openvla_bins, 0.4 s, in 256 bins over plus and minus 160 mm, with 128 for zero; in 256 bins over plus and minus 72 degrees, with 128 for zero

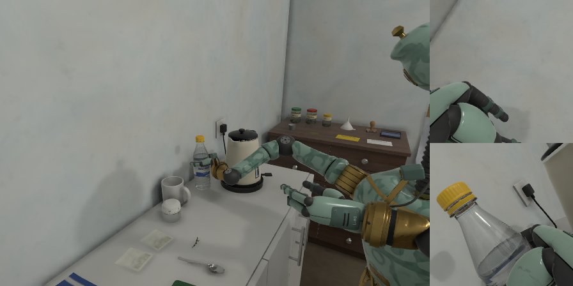R -74 67 1041, -92 1 39, 36 -36 86, 37, tips 11 13 104, 18 63 104, 4 62 104. L 145 79 475, -31 -25 92, 95 -9 30, 20, tips 13 -15 107, 13 -60 108, 5 -37 61. Camera 552, -1 -94 -34

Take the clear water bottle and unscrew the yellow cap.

150 144 76 127 99 118 60 129 131 127 128 126 128 128 127 128 109 141 122 122 139 131 127 128 137 128 127 118 128 128 128 129
